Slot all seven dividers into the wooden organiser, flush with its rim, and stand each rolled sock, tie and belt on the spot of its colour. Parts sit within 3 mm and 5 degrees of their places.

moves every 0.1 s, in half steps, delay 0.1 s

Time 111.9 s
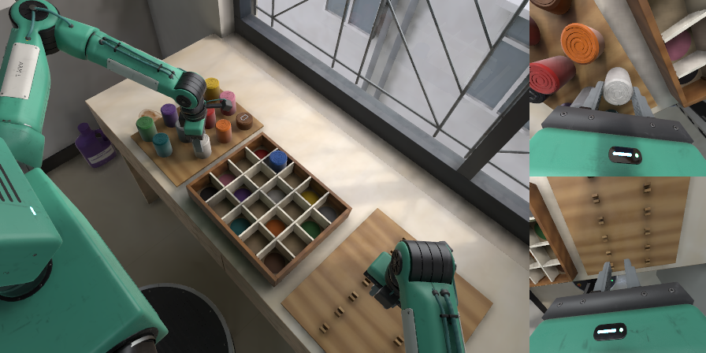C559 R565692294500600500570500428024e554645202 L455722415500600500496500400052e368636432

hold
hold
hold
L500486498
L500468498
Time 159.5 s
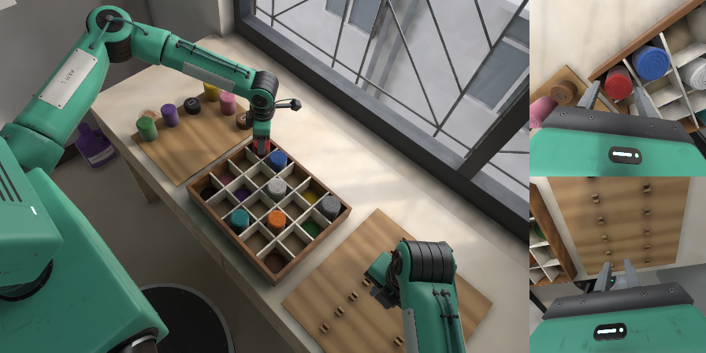C559 R565692294500600500570500428024e554645201 L502717413500600500496500400064e413634426

L457450565500500498503e451480511
L445474582
L442492589
L440500591
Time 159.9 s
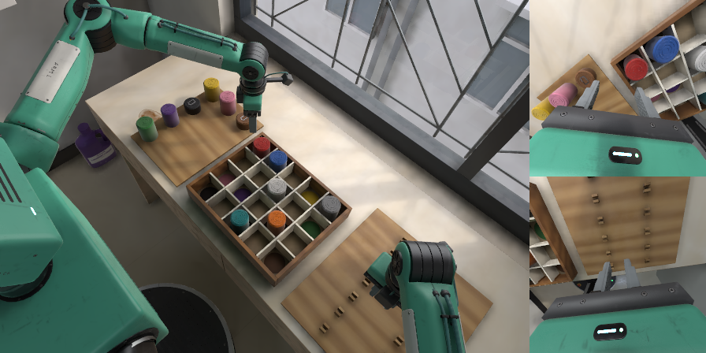C559 R565692294500600500570500428024e554645201 L494705425501600500495500400067e402630428

L442500589500498502503e455510510
L442498587e461508508
L445498584e467512507
L450500574e475512506
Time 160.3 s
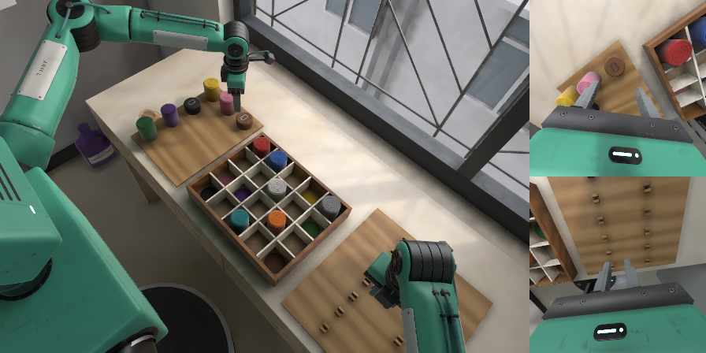C559 R565692294500600500570500428024e554645201 L482705445500600500496500400070e391632431

L458504562e478510503
L470514545e490514503
L482524527e498516502
L492522513e504512501
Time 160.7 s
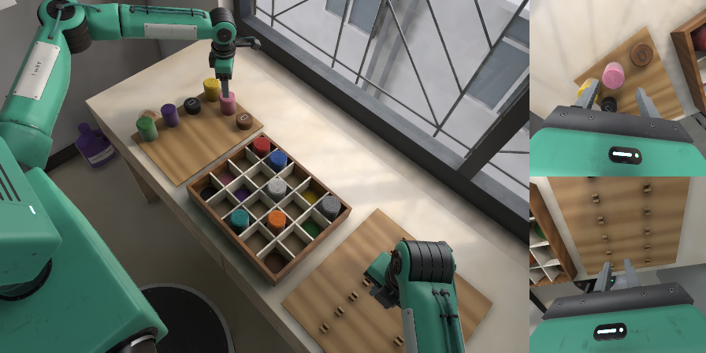C559 R565692294500600500570500428024e554645201 L474707459500600500496500400070e385635432

L497516505
hold
hold
L498498498
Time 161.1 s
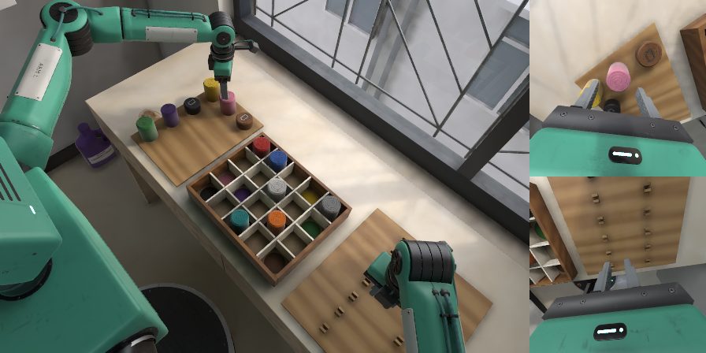C559 R565692294500600500570500428024e554645201 L473711461500600500496500400070e385636432

hold
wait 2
L500498498
hold
hold
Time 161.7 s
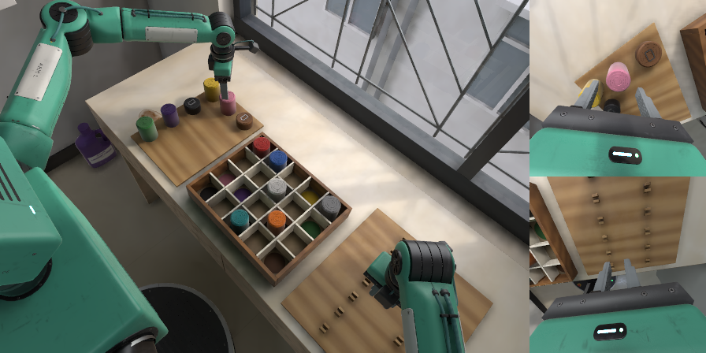C559 R565692294500600500570500428024e554645201 L473711461500600500496500400070e385636432

L498498498
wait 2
L498512498
L500528498
L500542498
L498546498500502498494
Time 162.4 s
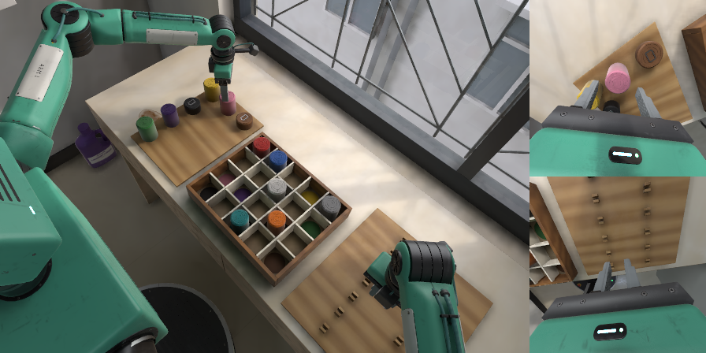C559 R565692294500600500570500428024e554645201 L473714461500600500496500400070e386638433

L498536498
L498522498
L498508500
L498502500e508498499
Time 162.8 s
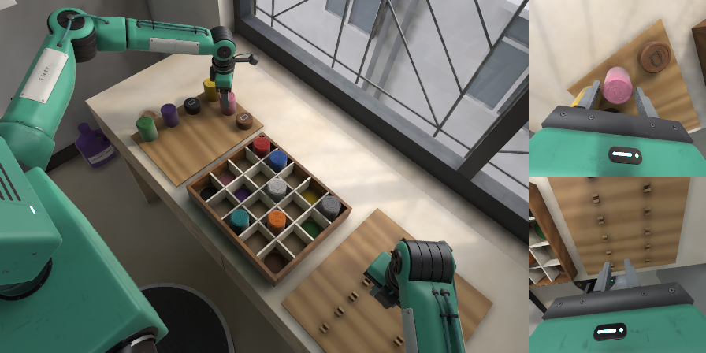C559 R565692294500600500570500428024e554645201 L473722461500600500495500400064e386642433

hold
L500498498500500500460
L500496498500500500460
L498498498500500500490
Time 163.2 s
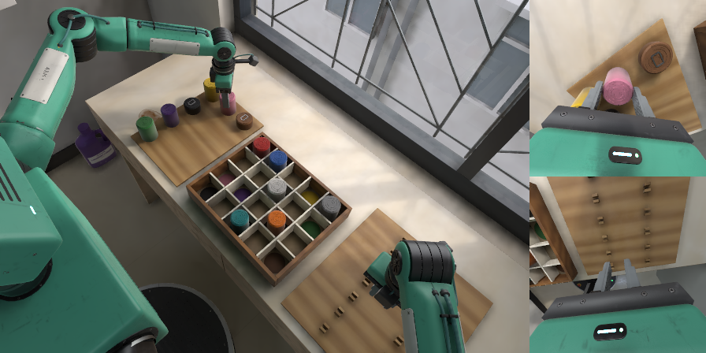C559 R565692294500600500570500428024e554645201 L473723461500600500495500400053e386641433

L498498498500500500490
L498498498500500500490
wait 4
L498484500
L498466498
L498438498
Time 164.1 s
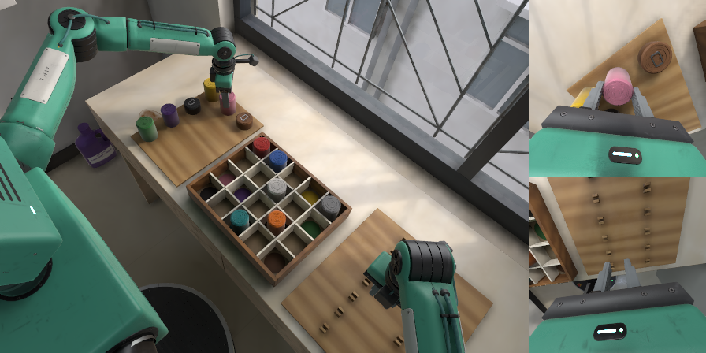C559 R565692294500600500570500428024e554645201 L473722461500600500495500400052e386641433

L499416494e497464494
L499406480e495456493
L500412460
L502442429
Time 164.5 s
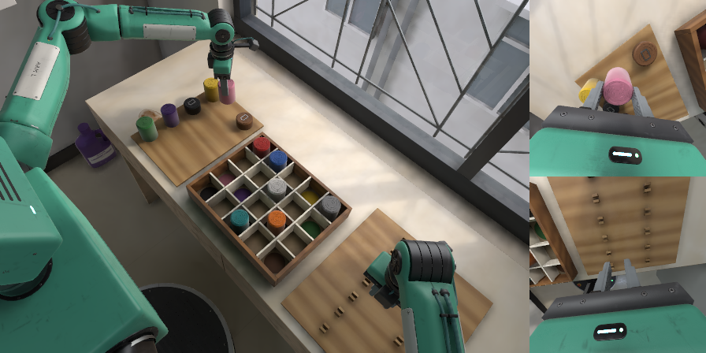C559 R565692294500600500570500428024e554645201 L473705459501600500495500400052e384634432

L505476404
L505494394e499484496
L505498392e505482495
L506498388
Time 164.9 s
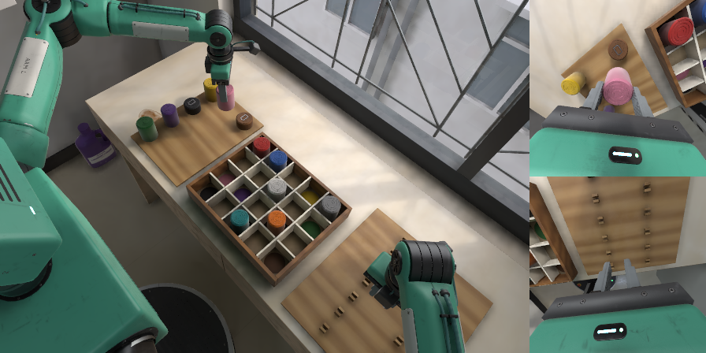C559 R565692294500600500570500428024e554645201 L474698441500600501496501400052e381629431

L505498390
L505500392
L505500394e531484494
L505500394
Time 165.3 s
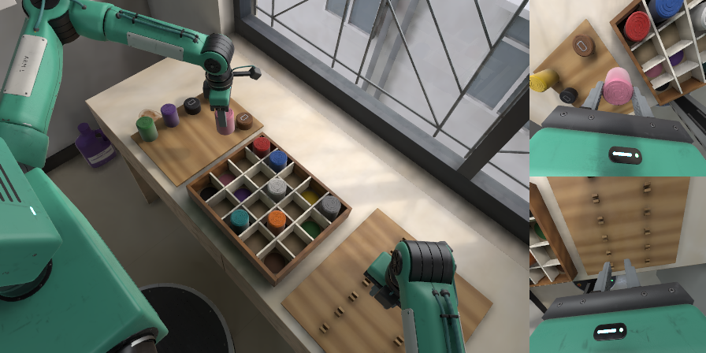C559 R565692294500600500570500428024e554645201 L475698417501600501496501400052e383626430

L506500396500498500500
L504508411
L502518431
L502530455e530506498
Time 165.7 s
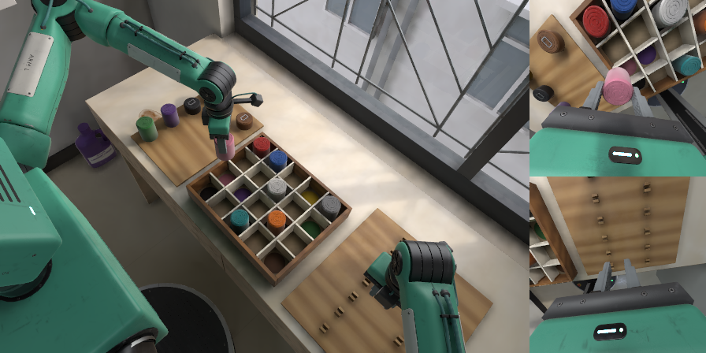C559 R565692294500600500570500428024e554645201 L476699395501600501496501400052e391622428

L499536478e522510499
L497528492
L498518498
L498508500
